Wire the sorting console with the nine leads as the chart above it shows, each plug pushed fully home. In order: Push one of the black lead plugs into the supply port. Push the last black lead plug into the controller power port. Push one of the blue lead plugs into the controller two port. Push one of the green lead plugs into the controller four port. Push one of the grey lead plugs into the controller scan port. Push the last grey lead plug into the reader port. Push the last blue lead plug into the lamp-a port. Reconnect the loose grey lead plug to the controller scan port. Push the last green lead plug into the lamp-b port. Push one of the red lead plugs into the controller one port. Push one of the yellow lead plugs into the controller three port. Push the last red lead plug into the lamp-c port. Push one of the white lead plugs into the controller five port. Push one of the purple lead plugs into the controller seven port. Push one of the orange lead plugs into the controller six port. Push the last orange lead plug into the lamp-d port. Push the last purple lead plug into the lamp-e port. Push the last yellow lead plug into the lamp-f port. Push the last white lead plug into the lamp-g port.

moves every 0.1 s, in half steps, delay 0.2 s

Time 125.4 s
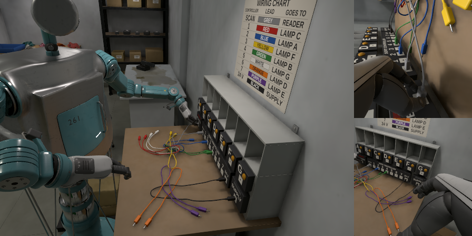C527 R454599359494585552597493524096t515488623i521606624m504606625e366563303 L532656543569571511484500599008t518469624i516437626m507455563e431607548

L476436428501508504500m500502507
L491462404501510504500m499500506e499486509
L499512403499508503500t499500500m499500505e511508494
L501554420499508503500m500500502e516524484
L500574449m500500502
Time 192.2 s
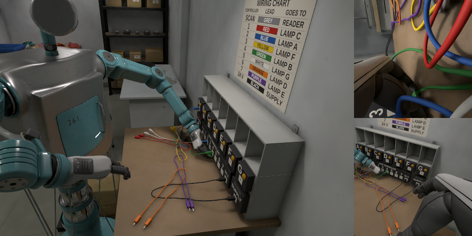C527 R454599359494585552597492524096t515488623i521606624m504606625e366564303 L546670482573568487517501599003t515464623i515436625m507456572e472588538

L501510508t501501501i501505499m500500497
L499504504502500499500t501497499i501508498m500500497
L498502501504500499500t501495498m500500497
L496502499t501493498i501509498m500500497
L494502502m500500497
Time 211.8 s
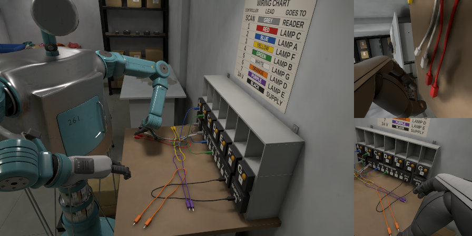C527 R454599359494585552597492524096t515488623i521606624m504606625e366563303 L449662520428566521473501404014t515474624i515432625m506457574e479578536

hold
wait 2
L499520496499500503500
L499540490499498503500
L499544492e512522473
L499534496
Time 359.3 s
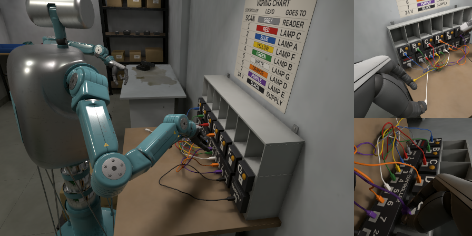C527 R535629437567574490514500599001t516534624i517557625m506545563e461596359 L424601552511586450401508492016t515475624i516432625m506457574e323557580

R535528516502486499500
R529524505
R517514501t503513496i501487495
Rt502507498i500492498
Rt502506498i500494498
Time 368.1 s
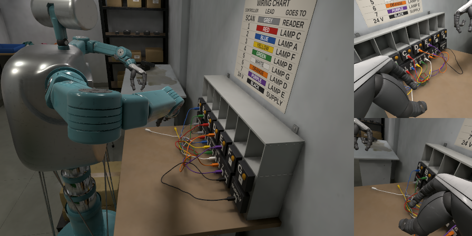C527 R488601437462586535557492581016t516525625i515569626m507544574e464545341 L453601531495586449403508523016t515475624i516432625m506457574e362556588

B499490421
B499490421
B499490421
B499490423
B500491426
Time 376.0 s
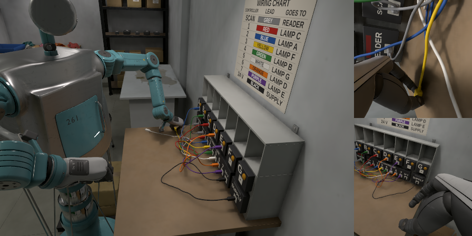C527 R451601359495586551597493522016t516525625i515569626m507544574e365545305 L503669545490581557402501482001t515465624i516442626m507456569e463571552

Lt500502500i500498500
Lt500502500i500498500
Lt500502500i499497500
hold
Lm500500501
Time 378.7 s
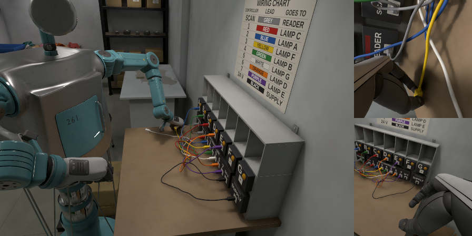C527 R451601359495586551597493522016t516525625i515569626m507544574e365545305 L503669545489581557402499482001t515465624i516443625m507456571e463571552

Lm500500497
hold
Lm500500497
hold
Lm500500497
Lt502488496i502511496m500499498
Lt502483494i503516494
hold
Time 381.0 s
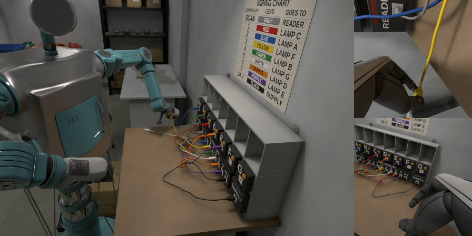C527 R452601359495586551597493522016t516525625i515569626m507544574e365545305 L495661568481570569403500474001t515465624i517443625m507455563e452566559

L495496516
hold
hold
hold
L492496494500512500500
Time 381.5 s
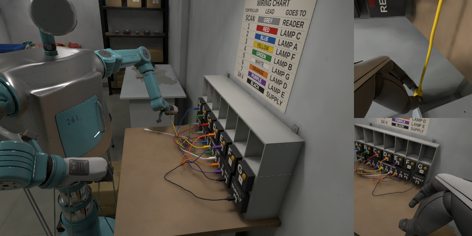C527 R451601359495586551597493522016t516525625i515569626m507544574e365545305 L493659575478564573404500471001t515465624i517443625m507455563e451565559

L482490489498526501500
L469484483496542499500t503481493i502518493
L463478477494554500500t504478491i503521491
L458474474494562500500t504474489i505524489
L458474474494566502500t504472487i505528486
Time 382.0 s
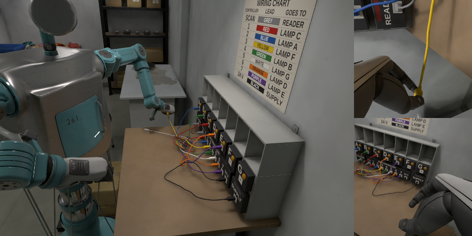C527 R452601359495586551597493522016t516525625i515569626m507544574e365545305 L489656572495566575400500493001t515465624i516443625m507455563e445562562

L456474475494566502500t504470486i503532483
L456474475494566500500t505467483i507534481
L458474468494566502500
L463474458495568504500
L470476436495568504500
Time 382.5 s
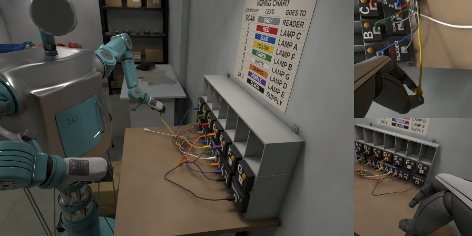C527 R451601359495586551597493522016t516525625i515569626m507544574e365545305 L480649564536569563413500549000t516463624i516442626m507455563e426549565

L479478417495568504500
L484478402497568505500
L487476397499568504500
L488476394497566505500
L491476396497566503500
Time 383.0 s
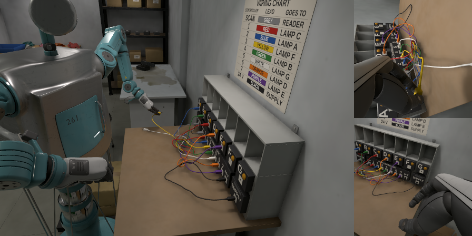C527 R451601359495586551597493522016t516525625i515569626m507544574e365545305 L475643543562572531457499590000t516463624i516442626m507455563e419539563

L497476389497564503500
L505476382497558503500e538494494
L521476379498542501500e526512502
L533478384499528498500e518534509
L533482403497518497500
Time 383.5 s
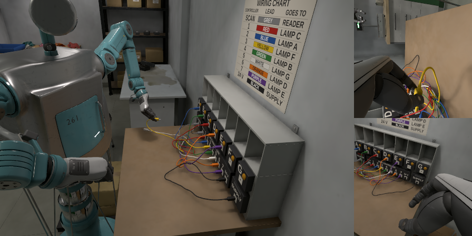C527 R452601359495586551597493522016t516525625i515569626m507544574e365545305 L475637513567574494510499599000t516463624i516442626m507455563e428533561

L527486423497512497500
L523488436499508498500
L520488441499508498500t503473488i506529486m500499499
L516490453t502481493i504522491m500499498e483568512
L511494463499506498500t501486495i503517493m500499499e478568509
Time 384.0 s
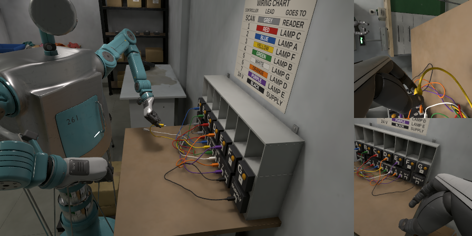C527 R452601359495586551597493522016t516525625i515569626m507544574e365545305 L483633490567572484523500597000t516463624i516442626m507455563e431544564

L510494467t501484495i503519493e489556506
L510494467498504501500t502485495i503518493m500501501e508542499
L511494469498504501500i503517493
L511494471499506498500t502483494
L511494471
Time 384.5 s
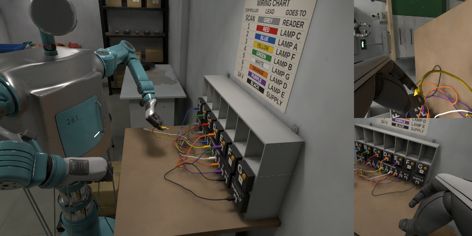C527 R451601359495586551597492522016t516525625i515569626m507544574e365545305 L486631482567572481527500596002t516465624i516443626m507454561e429559566

L516494459499506498500e546516491
L526488426499510498500e597508474
L539484396499514496500
L550482384498516494500e653488428
L554488385496518493500t502479492i504521491e632500420
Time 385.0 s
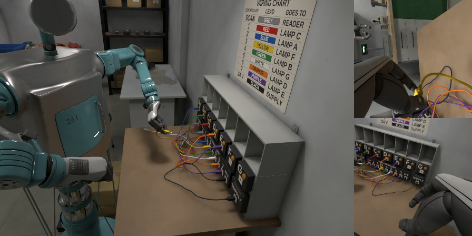C527 R451601360495586551597492522016t516525625i515569626m507544574e365545305 L490629470567571477533500594001t516465624i516443625m507455562e442564563

L556496391494520494500t503476490i505524489e604520419
L558500403493520492500t503472488i505527487e578528425
L553504419495516491500t504469485i506530484e560526434
L544504435495514491500t505466483i507533482e545516445
L533502453496510493500e530512458
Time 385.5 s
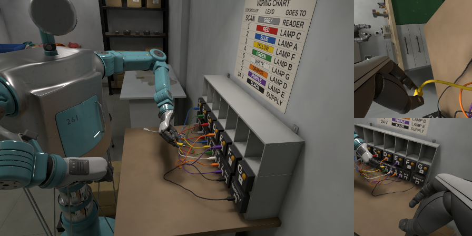C527 R452601359495586551597493522016t516525625i515569626m507544574e365545305 L506627439566565462550500587000t514464624i516443625m507455562e474566543

L522500470497506497500t507466483i506533481e518508473
L510500486t508466483i507533481e508504487
Lt508470486i506530485e501500497
Lt508477491i504523490m500499499
Lt507484495i503516494
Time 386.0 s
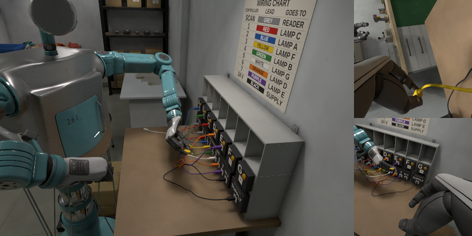C527 R452601359495586551597493522016t516525625i515569626m507544574e365545305 L513627429566562457555500583000t512464624i516443625m507455562e482568534

L500500500i503516494
Lm500500501
Lt505482494
hold
hold
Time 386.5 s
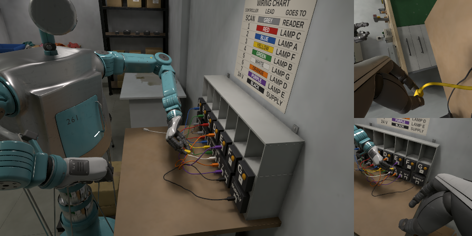C527 R452601359495586551597493522016t516525625i515569626m507544574e365545305 L513627429566562457555500583002t515466625i517443626m507454562e482568534

hold
hold
hold
hold
hold
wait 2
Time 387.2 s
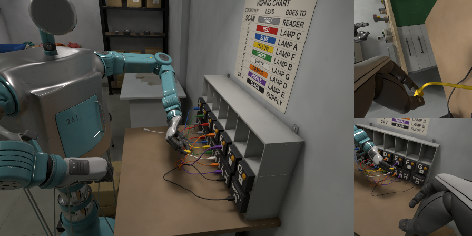C527 R452601359495586551597493522016t516525625i515569626m507544574e365545305 L513627429566562457555500583002t515466625i517443626m507454562e482568534

hold
hold
L513500487
L523500475
L531502466
L533502466
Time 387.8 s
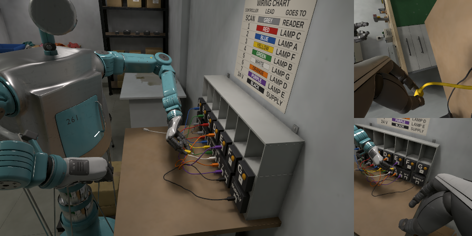C527 R451601360495586551597493522016t516525625i515569626m507544574e365545305 L514627429566562457555500583002t515466625i517443626m507454562e482568533

L533500466499500498500
L531500466
L527500472
L522500478
hold
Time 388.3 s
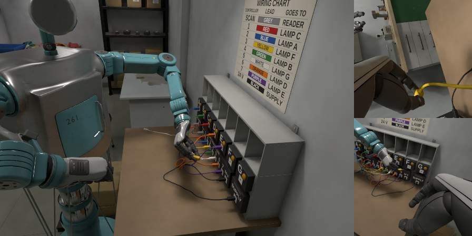C527 R451601359495586551597493522016t516525625i515569626m507544574e365545305 L522628420566561456555500583002t515466625i517443626m507454562e488566523

L503500497t505481493i501515494
hold
hold
hold
L511502488500498500500
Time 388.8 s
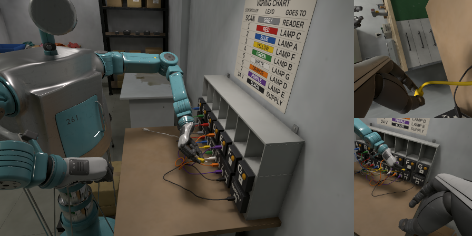C527 R451601359495586551597493522016t516525625i515569626m507544574e365545305 L525628417566561456555500583002t516466625i516443625m507454562e490564519

L522502476498496501500
L526502470499496503500
L526502470501496502500t503478492i503518493
L525500475500496500500t503479492i503517493
L521502480500496500500t503480493i503516494
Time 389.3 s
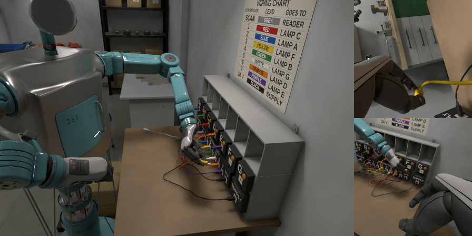C527 R452601359495586551597493522016t516525625i515569626m507544574e365545305 L528628414566561457554501584002t517465625i516443625m507454562e492565515

L513500489t503482493i503515494
hold
Lt502482493
hold
hold
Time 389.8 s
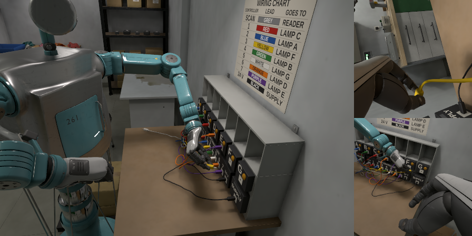C527 R452601359495586551597493522016t516525625i515569626m507544574e365545305 L532628409567562459552501586002t517465624i517443626m507454562e494564509

hold
hold
hold
hold
hold
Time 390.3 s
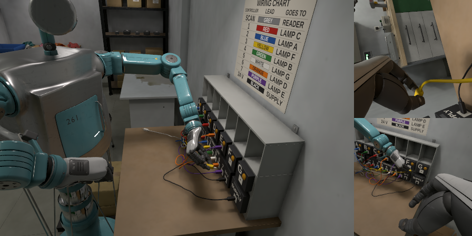C527 R451601359495586551597493522016t516525625i515569626m507544574e365545305 L532628410567562459552501585002t516465624i517443626m507454562e494564509

hold
hold
hold
hold
hold
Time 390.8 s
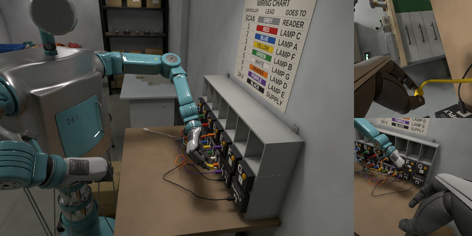C527 R451601359495586551597493522016t516525625i515569626m507544574e365545305 L532628410567562459552501585002t516465624i517443626m507454562e494564509

hold
hold
hold
hold
hold
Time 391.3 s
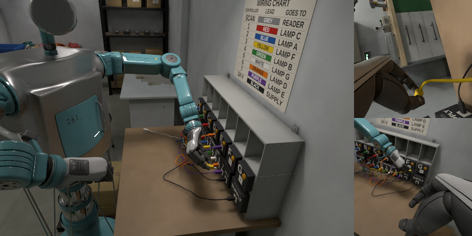C527 R451601359495586551597493522016t516525625i515569626m507544574e365545305 L532628410567562459552501586002t516465624i517443626m507454562e494564509

hold
hold
hold
hold
L499500498
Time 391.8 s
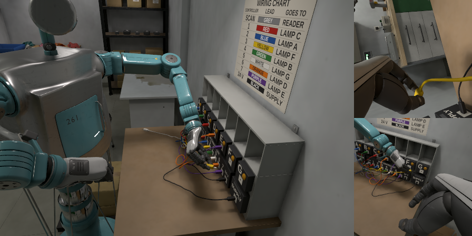C527 R451601359495586551597493522016t516525625i515569626m507544574e365545305 L532628410567562459552501586002t516465624i517443626m507454562e494564509

hold
hold
hold
hold
hold
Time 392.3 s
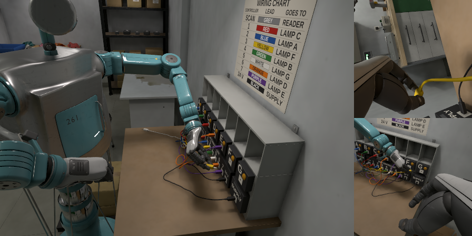C527 R451601359495586551597493522016t516525625i515569626m507544574e365545305 L532628409567562459552501585002t516465624i517443626m507454562e494564509

hold
hold
hold
hold
hold
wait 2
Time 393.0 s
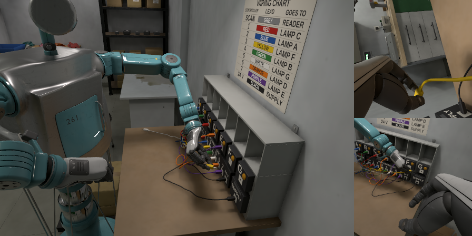C527 R451601359495586551597493522016t516525625i515569626m507544574e365545305 L532628409567562459552501585002t516465624i517443626m507454562e494564509

hold
hold
hold
hold
hold
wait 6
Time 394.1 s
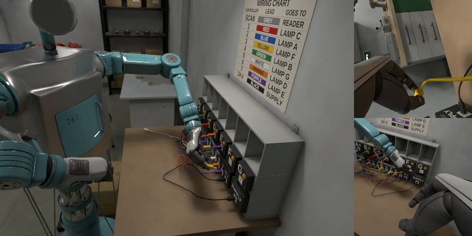C527 R451601359495586551597493522016t516525625i515569626m507544574e365545305 L532628409567562459552501586002t516465624i517443626m507454562e494564509

hold
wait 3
L506502504501490504500
L512504511503476509500e488558521
L521508520505462515500t504480493i502517493e484574520
L529506524506452517500t505477491i503520491e480576511
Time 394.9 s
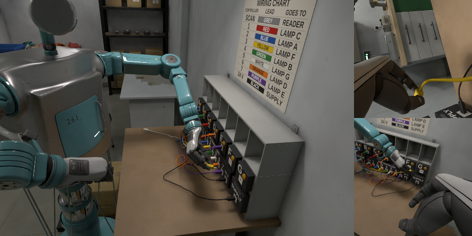C527 R451601359495586551597493522016t516525625i515569626m507544574e365545305 L533628410568562461550501587002t516465624i517443626m507454562e493566510

L530506528506446519500t505474489i504523489e479576501
L532506527506446517500t505471487i504527487e481568487
L531510523504452511500t505467485i505529485e483560480
L529512518502460506500t506465482i507532483e486550477
L523510511501470502500t505465482e489538478
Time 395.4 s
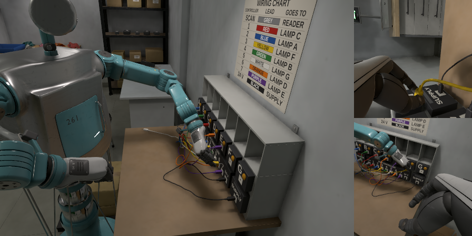C527 R451601359495586551597493522016t516525625i515569626m507544574e365545305 L539631417566574493510501599001t517465624i516443625m507454562e488585512

L515508508502478499500e491526484
L508504504t504472487i506527487e494514489
L503502501500496500500t503479492i504520492m500500499
Lt502484494i503516494
hold
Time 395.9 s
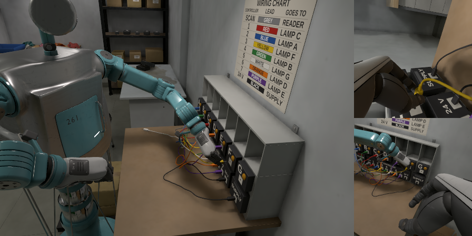C527 R451601359495586551597493522016t516525625i515569626m507544574e365545305 L544633421564576510485499599000t517464624i516443626m507454562e486593507

Li498518492m500500501
Li501517493
hold
hold
hold
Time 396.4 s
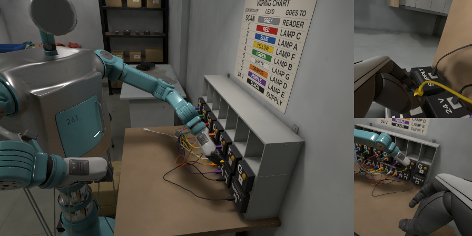C527 R451601359495586551597493522016t516525625i515569626m507544574e365545305 L545633421564576510485500599001t516465624i517443626m507454562e486594507

hold
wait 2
L506500498500496500500
L510500499500494500500e498512488
L512500498500492500500e496516487
L511502501501492502500t505481493i501518493e496514487
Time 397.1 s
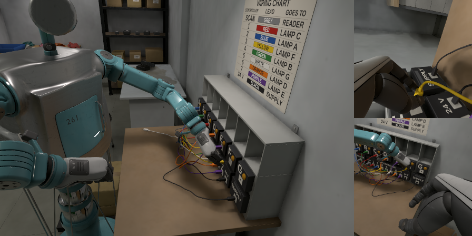C527 R451601359495586551597493522016t516525625i515569626m507544574e365545305 L545633421564576510484500599001t516464624i518442626m507454563e486594507

L513500500t505483494i501517494e496510489
L511500501500498500500i501516494e495510491
L511500501t504480492i503519492e496510493
L509500501t504476490i504523490e496508495
Lt503473488i505525488e497506497
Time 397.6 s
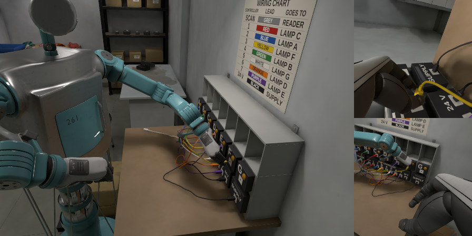C527 R451601359495586551597493522016t516525625i515569626m507544574e365545305 L548633421562577514479499598001t517465624i516443626m507454563e485597504

L507500502t502469486i505528486
Lt502467484i507531483
Lt502466483i507532482
hold
Lt501466483
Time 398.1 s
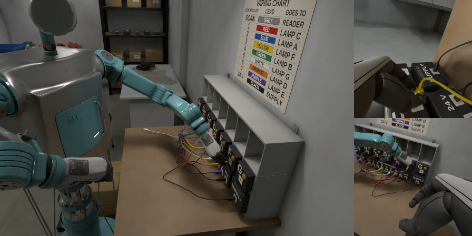C527 R451601359495586551597492522016t516525625i515569626m507544574e365545305 L548633421562577513479500598000t520464624i516443626m507454563e484598503

hold
hold
hold
hold
hold
Lt499466483i507532482
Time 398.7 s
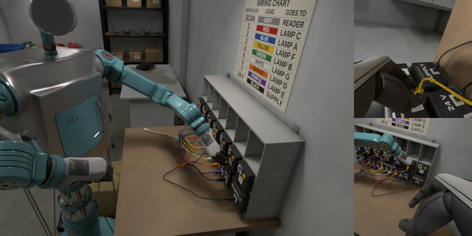C527 R451601359495586551597493522016t516525625i515569626m507544574e365545305 L548633421562577513479500598000t520464624i516443625m507454563e484598503

hold
hold
hold
hold
hold
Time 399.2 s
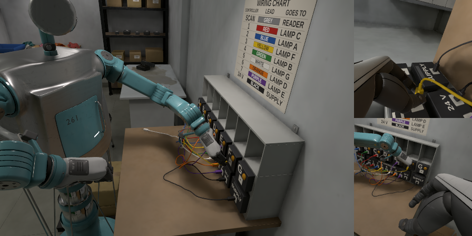C527 R451601359495586551597492522016t516525625i515569626m507544574e365545305 L548633421562577514479500598000t520464624i516443625m507454563e484598503

hold
L500500500t498466483i507533481
L495500497e494510496
L496500493e493516492
L499500492t499469485i506531483e494514489
L503500495t501476490i505524489m500500499
L508500499t501482494i503518493
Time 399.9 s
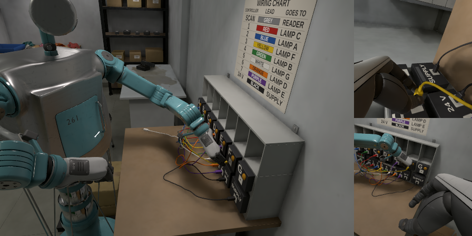C527 R452601359495586551597493522016t516525625i515569626m507544574e365545305 L548633421562577514479499598000t515464624i516443625m507454563e483600502

L511500503t504479492i504521491
L513498502t504474490i504524489
Lt504470487i505527487m500500501
L512500504t504467484i506529484
Lt504464482i505532482
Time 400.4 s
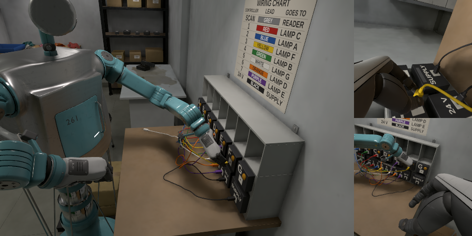C527 R451601359495586551597492522016t516525625i515569626m507544574e365545305 L548633420562577514480499598001t514465624i517444625m507454562e483601501

Lt505464482
Lt505465483
hold
hold
hold
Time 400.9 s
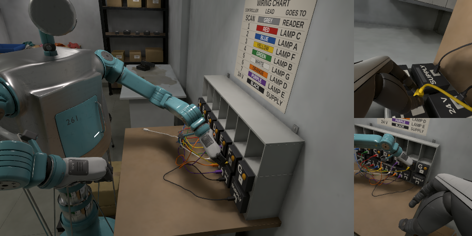C527 R451601359495586551597492522016t516525625i515569626m507544574e365545305 L548633420562577513480499598001t514465624i517444625m507454563e483601501

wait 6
Lt506465482i506531482
hold
hold
hold
L503500501
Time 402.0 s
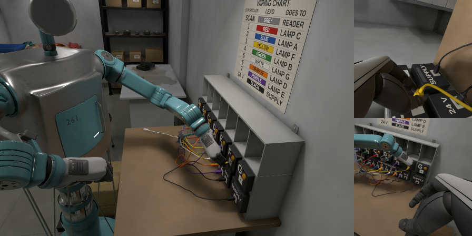C527 R451601359495586551597492522016t516525625i515569626m507544574e365545305 L548633420562577513480499598001t514465624i516444625m507454563e483601501

L493500498
L489502497
L484500497t507467485i506529485e491512499
Lt506474490i504522490m500500499e491510499
Lt506481493i503515494
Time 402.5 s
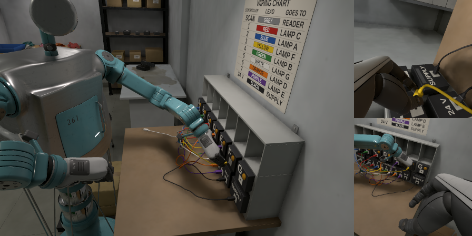C527 R452601359495586551597493522016t516525625i515569626m507544574e365545305 L547633420563577514479499598001t513465624i516444625m507454563e483602501

Lt505482494i502514495
hold
Li502515494
hold
hold
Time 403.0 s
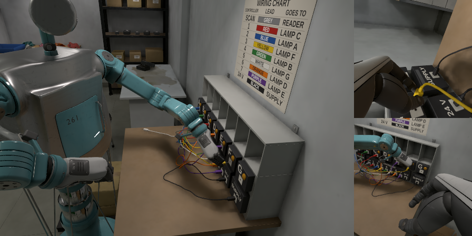C527 R452601359495586551597493522016t516525625i515569626m507544574e365545305 L546633419563577514479499598002t515465624i516443626m507454562e481603501

hold
hold
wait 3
L503500503499498504500
L505500509499496509500
L508500510497496511500
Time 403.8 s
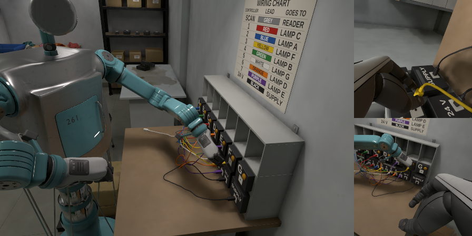C527 R451601359495586551597493522016t516525625i515569626m507544574e365545305 L546633419563577514479499598001t515465624i517443626m507454562e481603501

L508500510499496509500
L508498506499496504500
L509500503
L511500501
L511500501t505483494m499501501
